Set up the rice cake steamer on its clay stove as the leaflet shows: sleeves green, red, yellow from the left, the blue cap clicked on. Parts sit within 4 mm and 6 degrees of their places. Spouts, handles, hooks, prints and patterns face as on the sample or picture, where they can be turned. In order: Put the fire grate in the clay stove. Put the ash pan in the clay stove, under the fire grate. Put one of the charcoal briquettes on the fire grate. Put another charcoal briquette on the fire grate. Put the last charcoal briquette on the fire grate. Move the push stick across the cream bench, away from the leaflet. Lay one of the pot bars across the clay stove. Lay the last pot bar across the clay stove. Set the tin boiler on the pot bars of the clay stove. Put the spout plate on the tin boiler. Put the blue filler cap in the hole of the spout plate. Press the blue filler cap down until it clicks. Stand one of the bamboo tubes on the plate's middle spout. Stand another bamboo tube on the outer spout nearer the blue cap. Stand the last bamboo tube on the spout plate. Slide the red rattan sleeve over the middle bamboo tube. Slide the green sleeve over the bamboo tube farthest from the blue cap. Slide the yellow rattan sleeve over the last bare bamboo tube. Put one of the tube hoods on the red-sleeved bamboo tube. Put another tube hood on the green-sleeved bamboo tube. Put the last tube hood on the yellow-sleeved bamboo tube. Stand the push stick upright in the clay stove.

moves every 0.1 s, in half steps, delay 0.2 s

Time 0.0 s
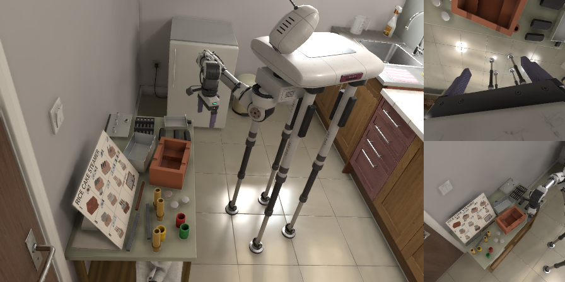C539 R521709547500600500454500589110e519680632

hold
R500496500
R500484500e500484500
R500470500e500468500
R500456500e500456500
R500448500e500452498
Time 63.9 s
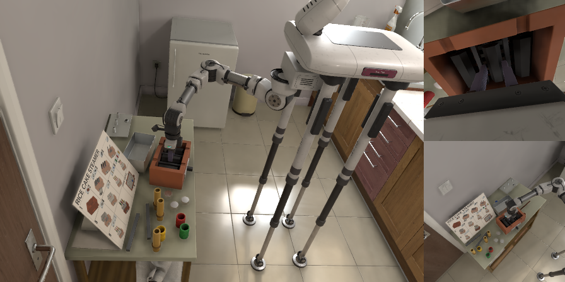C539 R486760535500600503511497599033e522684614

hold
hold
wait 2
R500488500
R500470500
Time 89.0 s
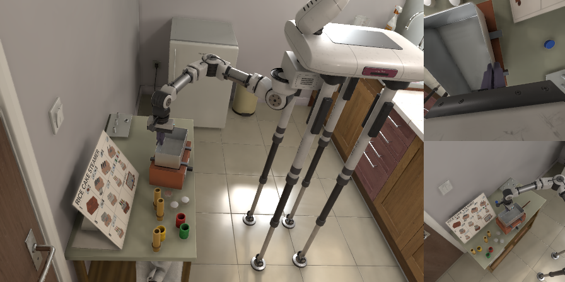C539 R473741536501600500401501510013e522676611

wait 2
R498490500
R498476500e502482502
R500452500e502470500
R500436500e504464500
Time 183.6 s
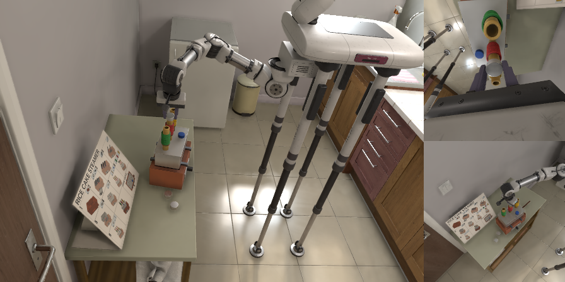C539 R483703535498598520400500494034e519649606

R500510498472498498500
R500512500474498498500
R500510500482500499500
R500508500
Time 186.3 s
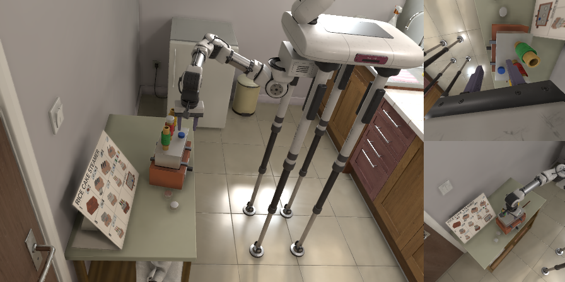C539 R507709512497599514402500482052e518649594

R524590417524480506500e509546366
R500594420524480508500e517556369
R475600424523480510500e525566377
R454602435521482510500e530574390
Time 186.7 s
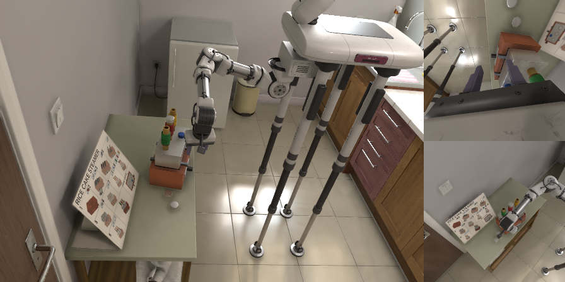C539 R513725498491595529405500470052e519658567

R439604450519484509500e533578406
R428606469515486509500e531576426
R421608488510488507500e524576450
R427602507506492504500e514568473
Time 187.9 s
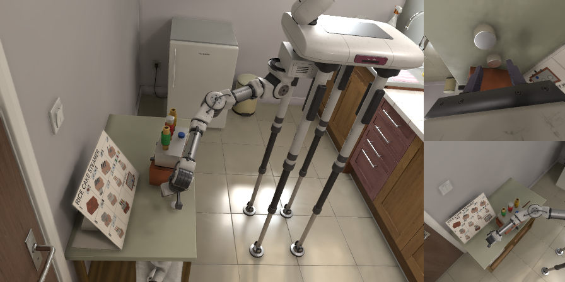C539 R489771490478587544411500455052e526688545

R495516510
R495524514
R493526514
R495524514
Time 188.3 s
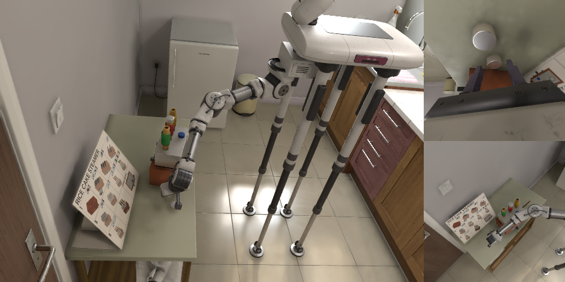C539 R488774492478587544411500455052e526690546

R495518510500500500480
hold
hold
hold
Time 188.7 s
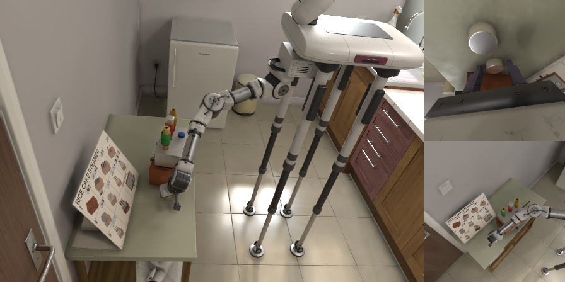C539 R487778494478587544411500455051e525692548

R500500500
hold
R500498500
R500486500502500500497e502486498
R500468500e498476500
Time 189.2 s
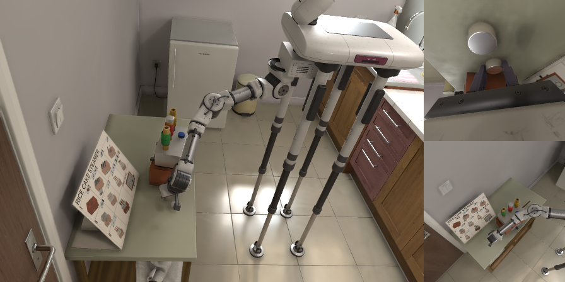C539 R487778494478587544411500455034e525692548

R500440498e493458510
R500418500e487446517
R498392500e489432519
R500376502500500500500e488430523
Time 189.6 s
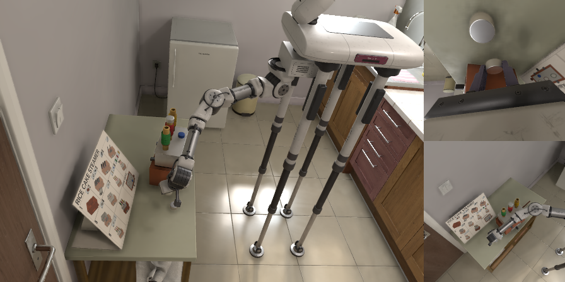C539 R487767494477587544411500454034e524684549

R500368500e494426524
R500370500e501428516
R500368500e507428511
R500368502500500500500e509430513
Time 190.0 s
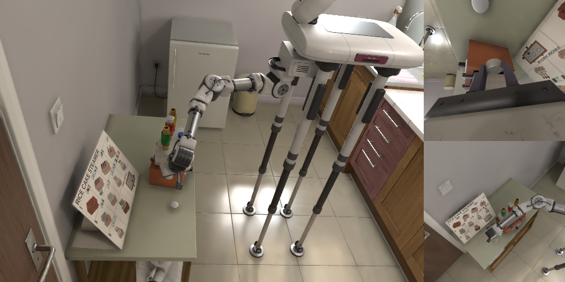C539 R487741494477587544411500454034e523669553

R498370506496498498500e508430523
R495372514490496493500
R490380531485492491500
R482392553483490489500
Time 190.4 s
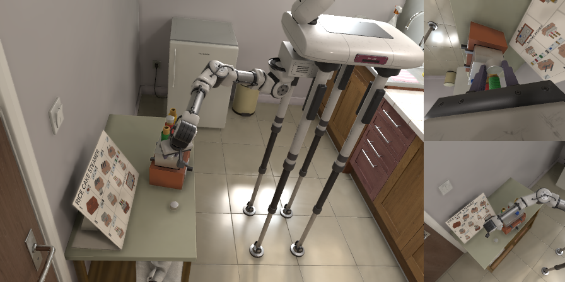C539 R487714495478589540412500453034e524654558

R475416576481490489500e488446609
R472442590483490489500e490456618
R474476588487492491500e491476606
R479502571492496493500e492494580
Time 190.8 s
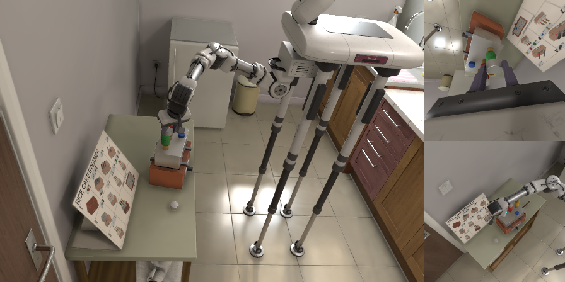C539 R483696509482595527416499446034e522644579

R487522539
R495526516
R500520502500500500500
hold
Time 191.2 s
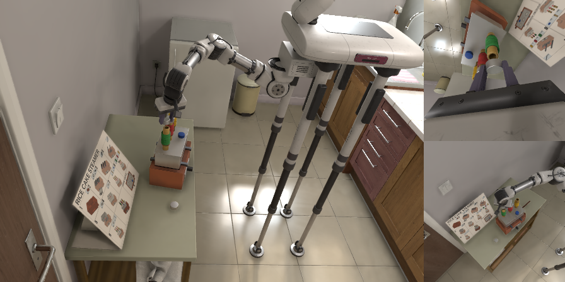C539 R480698519484596523417500445034e520644590

hold
hold
R498504500
R498508502
R500512502
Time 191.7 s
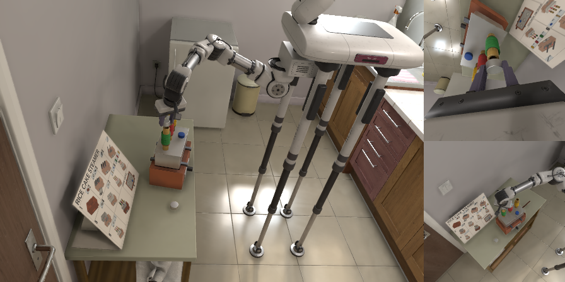C539 R480699519484596523417500445034e520644590

R500512500
R502508494
R505506492
R504504494504500502500
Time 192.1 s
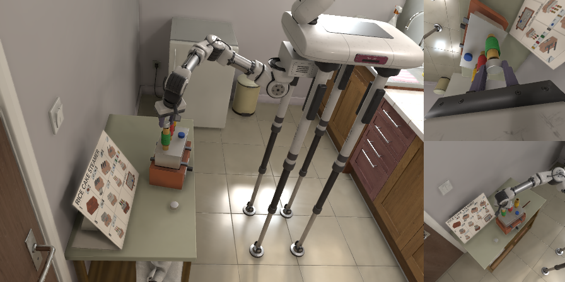C539 R480701519484596523417500445034e520646590

R502506498508500505500
R500506500513500509500
R500506500519500511500
R500508500523500516500e509490461
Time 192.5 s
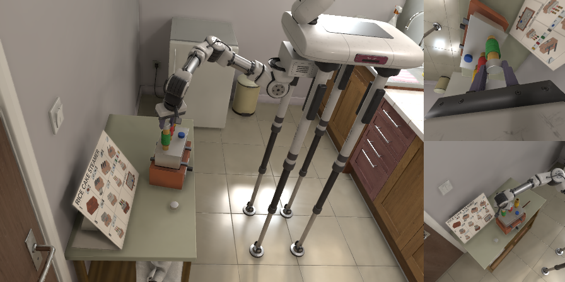C539 R480703518481594528417500445034e520645588

R500510500523502516500e509492461
R500510500
R500510500506500504500
hold
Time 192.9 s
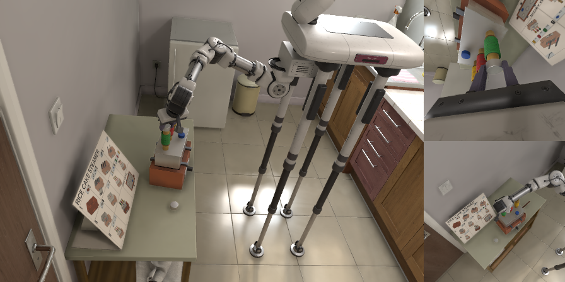C539 R480704518474587541416500446034e521644581

R500502500500500500500
hold
hold
R500500502500500500508
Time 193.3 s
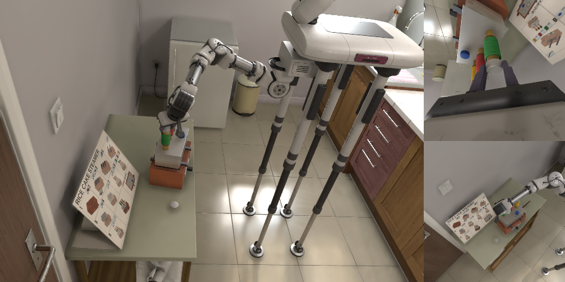C539 R480705518473587541416500445034e521645580

hold
R500500500
hold
hold
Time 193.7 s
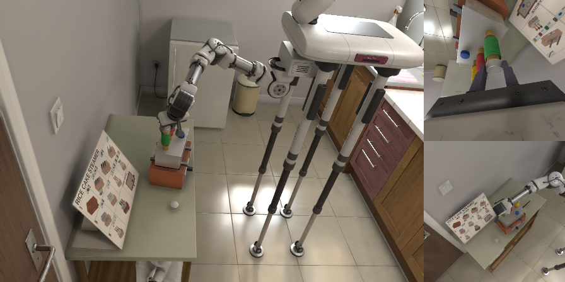C539 R480705519473587541416500445034e521645581

hold
R500498500
R504490494
R509474487
R516450473
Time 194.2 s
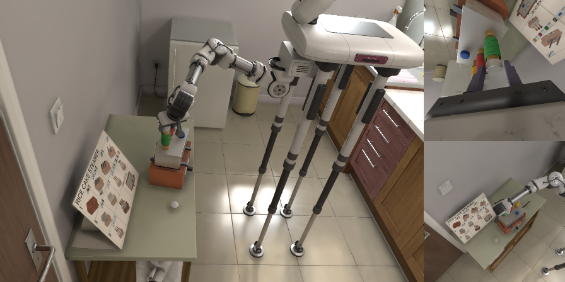C539 R480705518473587541416500445042e521645580

R523432456e521476459
R535436426498500498500e527484432
R541456403494502496510e526502412
R542494389483510489500e518526415
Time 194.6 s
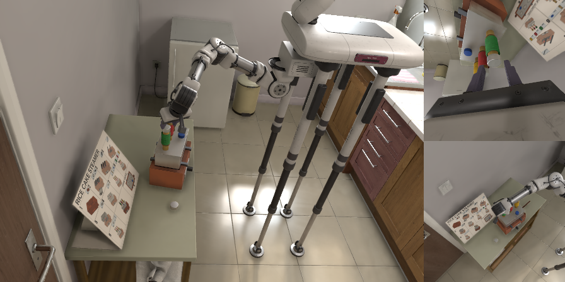C539 R485693509473587541416500446042e525641572

R538530388467516482500e504542436
R533568402458520477500e488554473
R526590422454520477500e473558508
R518610445455520479500e461562535
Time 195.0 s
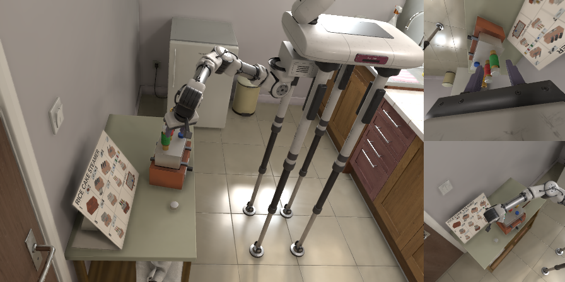C539 R493697487487596525411500454052e526649559

R510620465461516483500e458566549
R505628482475510490500e465570540
R502634494e477568518
R502636500e486566505
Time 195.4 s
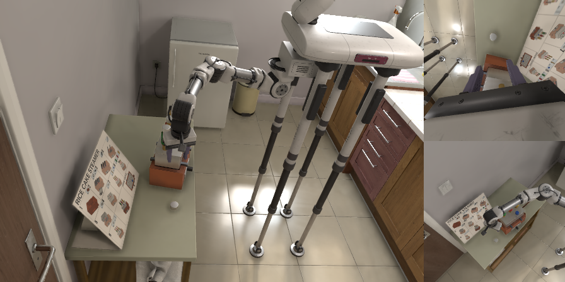C539 R495720478500600501407500464052e519662565

R500634500e492562499
R500634502e494568494
R500630500e499568490
R500618500
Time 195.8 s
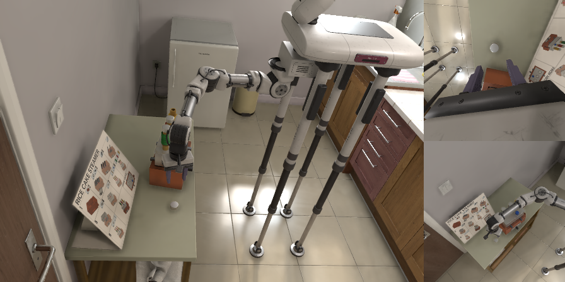C539 R495745478500600500407500464052e517675565

R500600500
R500572500e505538490
R500546500e504520496
R500522500e502506498
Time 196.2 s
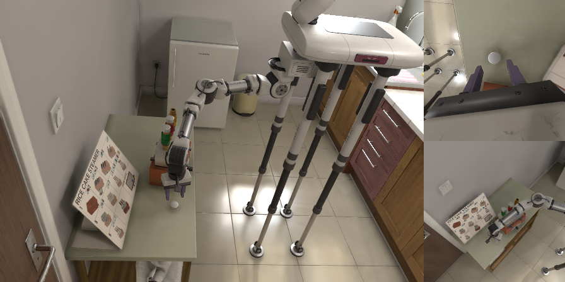C539 R495769478500600500407500464052e518687563

Re500506500
hold
hold
hold
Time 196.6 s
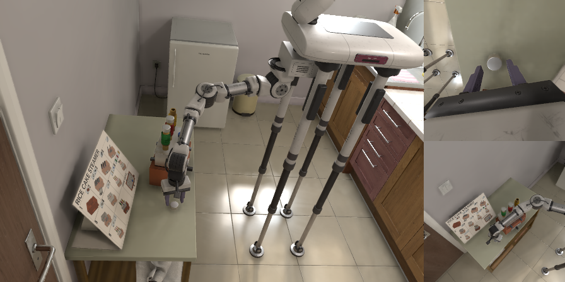C539 R495772478500600500407500464052e518689562

hold
R500510500
R500520500
R500526500
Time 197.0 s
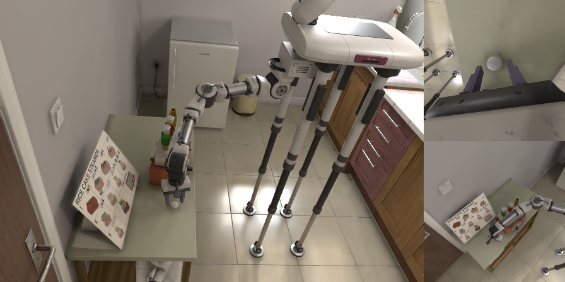C539 R495772478500600500407500464052e518689562

R498524500498500500500
R500520500
R500514500500500500479
R500508500
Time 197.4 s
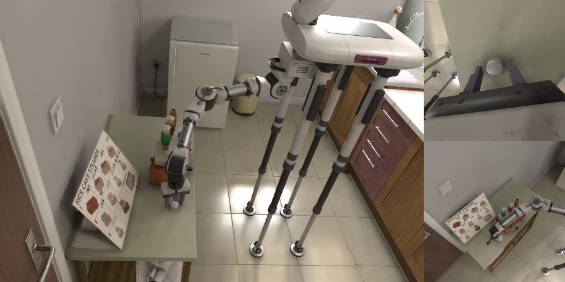C539 R495778478500600499407500465052e518692562

hold
hold
hold
hold
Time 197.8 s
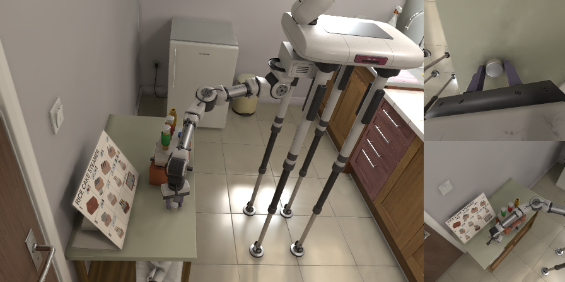C539 R495779478500600499407500464034e519693562

R500496500
R500484500
R500466500e496478502
R500438500e493462508
R500412500e493446514
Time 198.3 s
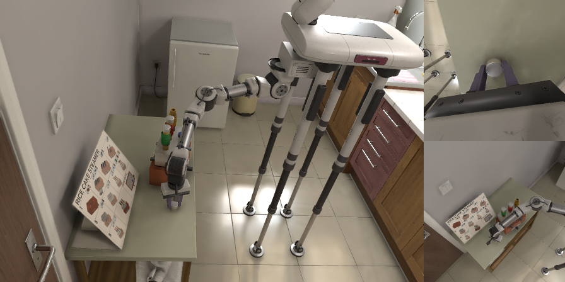C539 R495775478500600499407500464034e518691562

R500388500e491438515
R500374500e495432512
R500368500e499434512
R500364500e503430508
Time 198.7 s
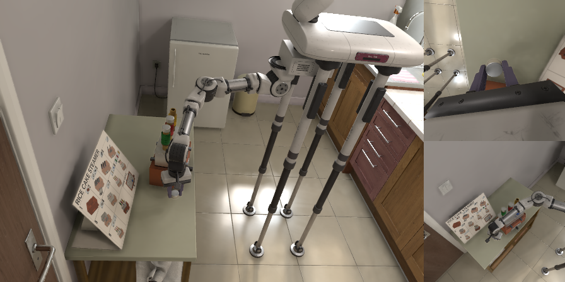C539 R495754478500600499407499464034e517678565

R500362500e508430505
R504366502e510434503
R513370513502502500500e511434513
R526376528504504500500e510432527
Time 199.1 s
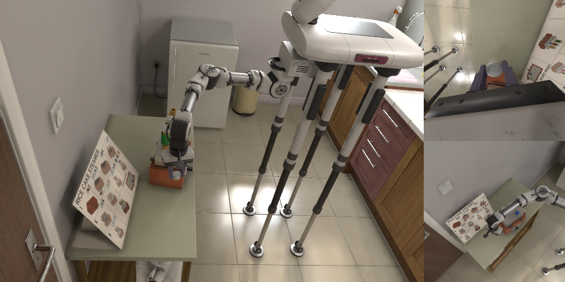C539 R496726479500600499407499464034e518664567

R548396554506508502500e507432549
R567422575508510503500
R582454592510512503500e494468582
R583474602510514501500
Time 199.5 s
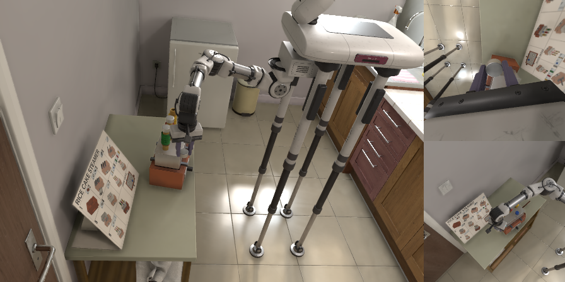C539 R505704488498600502405499469034e519651576

R570486613512514501500
R548488624512514501500e499492596
R505484625512514501500e497510598
R461482622512514501500e503508596
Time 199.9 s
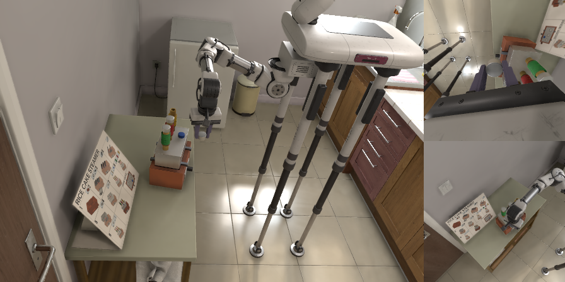C539 R520699514496599511402499479034e519647595

R426480609512514499500e510500581
R407482598512514499500e514494563
R396484587510514501500e511498547
R392490581510512501500e513490537
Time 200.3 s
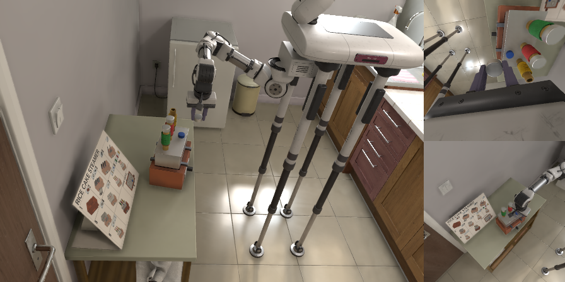C539 R507696533498598518401500487034e521647612

R401504571e510496529
R418516558504504502500e504506522
R449526537502502502500
R477528516
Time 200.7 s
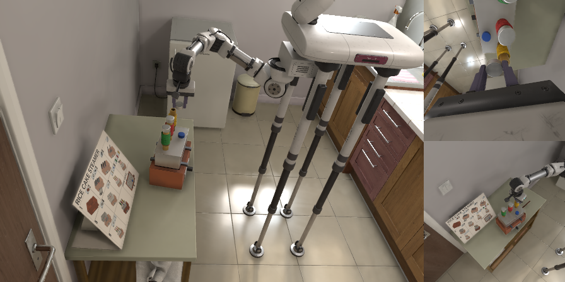C539 R486696549499597522400500494034e522647618

R494520504
hold
hold
hold
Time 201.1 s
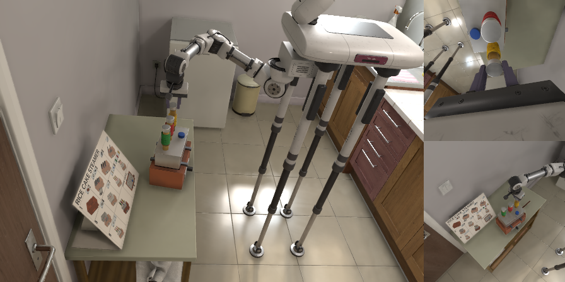C539 R484700551498597523400500493034e522649620

R500504500
R500510500
R500512502
R500512502
R500508506
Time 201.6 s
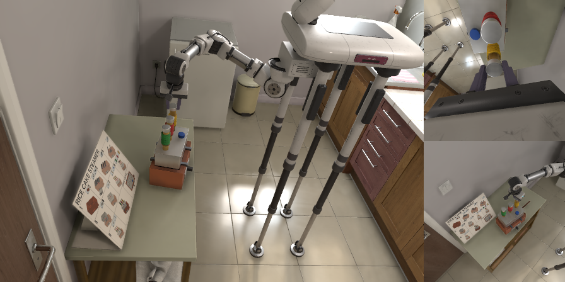C539 R484701551498597523400500493034e522650620

R499506508
R500504506496500500500
R500506502490500499500
R500508500484500499500
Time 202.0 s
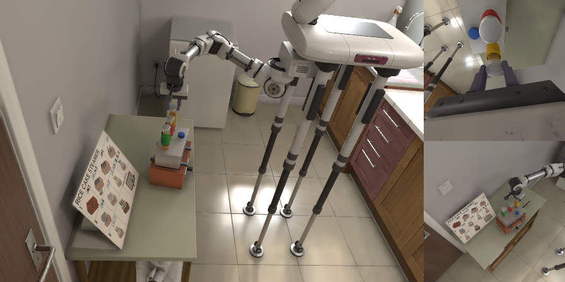C539 R484703552498598522400500493034e522651622

R500508498478500498500e507518539
R500508498472502498500e511522547
R500510500472502498500
R500510500482500499500
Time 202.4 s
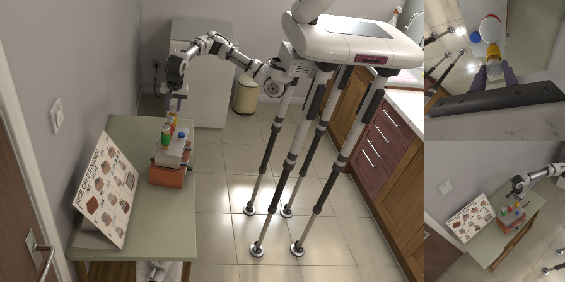C539 R484704552499600507400500494034e523655629

R500510500
hold
hold
R500500500
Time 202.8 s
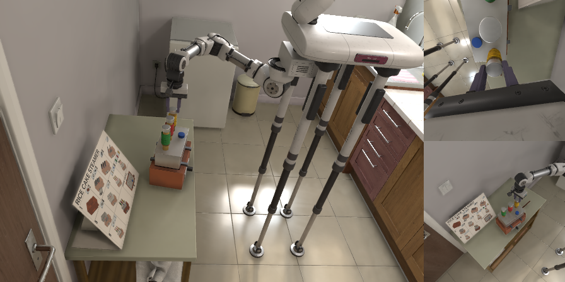C539 R484706552500600499400500494034e524658633

hold
R500500500500500500508
hold
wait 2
R500498500
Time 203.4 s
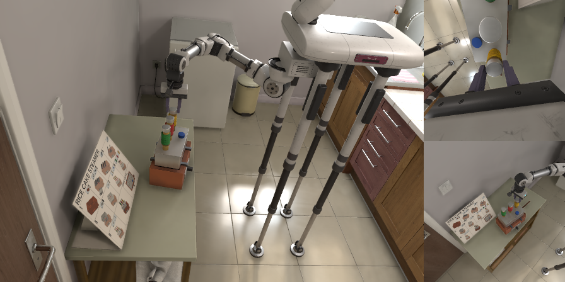C539 R484706552500600499400500494042e524658633

R500486500
R500470500
R500450504
R499440510498500500500e512470503
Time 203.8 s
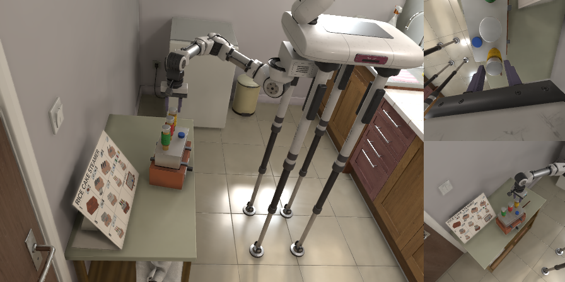C539 R484702552500600499400500494042e524657632

R498462530496502500500
R499502550494502500490
R497546568486502499500
R495576576478502498500e540568593
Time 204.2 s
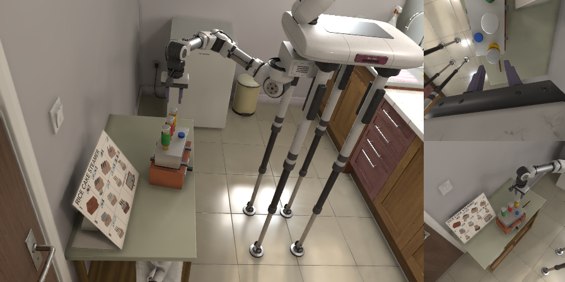C539 R484696557500600497400499495042e527655637

R497596578472502498500e551588600
R497602576466502498500e561604597
R497604574464502497500e570618589
R495602574462502499500e581620578
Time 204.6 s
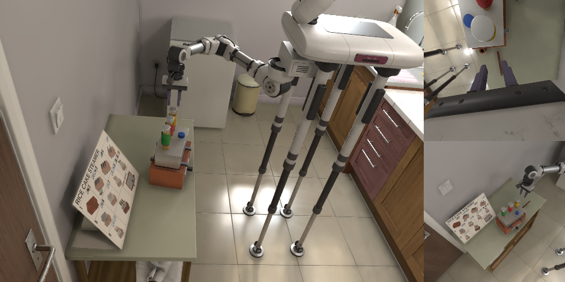C539 R483717575501597475400500497032e537672656

R497600574462502499500e582616560
R497602574464504499500
R495598574464504499500
R497600574464504499500
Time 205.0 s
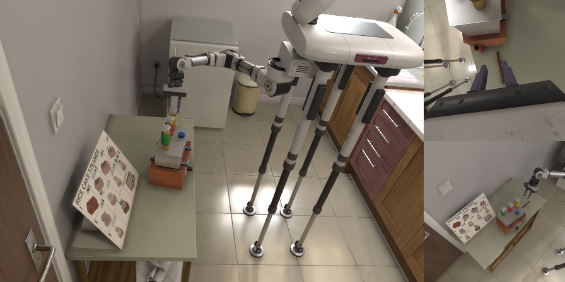C539 R482738590500587450400499499032e554696669

R495602576466502500500e568596503
R497606572472502500500e555582492
R496602554480502501500e535566484
R498594530488502501500e519552481
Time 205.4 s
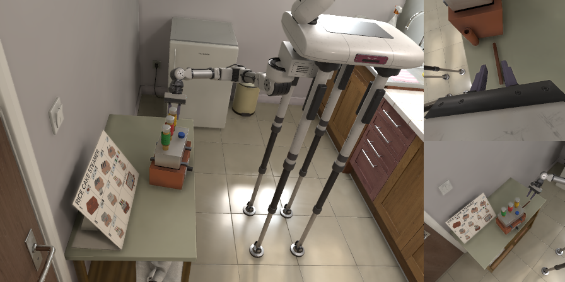C539 R482756604499574433400499501032e568717670

R498570506
R499542492500500500500
R499518490
hold
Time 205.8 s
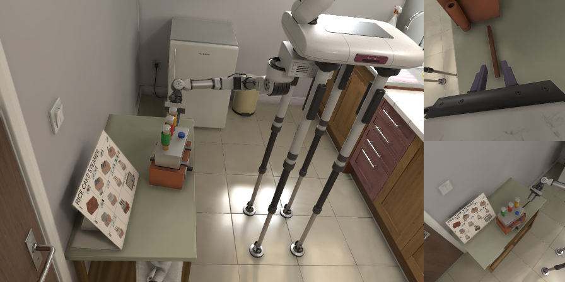C539 R481771607498570429400499501032e571725667

hold
hold
R501506492
R501512484
R502520476
